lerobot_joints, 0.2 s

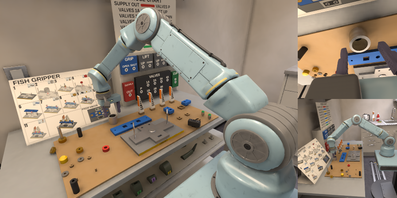R joints 0 51 21 80 -37 61 10, 653 122 70, -1 0 -100, 0 -100 0, 59. Torso joints 515. Base. Camera -29 343 410, 76 -53 -37, -59 -80 -6
{"j1.pos": 0.4, "j2.pos": 51.3, "j3.pos": 21.1, "j4.pos": 80.4, "j5.pos": -37.3, "j6.pos": 61.4, "j7.pos": 9.7, "grip.pos": 82, "t1.pos": 515.3, "forward.pos": 0.0, "left.pos": 0.0, "turn_left.pos": 0.0}

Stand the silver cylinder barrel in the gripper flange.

{"j1.pos": 0.4, "j2.pos": 52.7, "j3.pos": 20.7, "j4.pos": 80.5, "j5.pos": -37.2, "j6.pos": 59.6, "j7.pos": 10.3, "grip.pos": 82, "t1.pos": 515.3, "forward.pos": 0.0, "left.pos": 0.0, "turn_left.pos": 0.0}
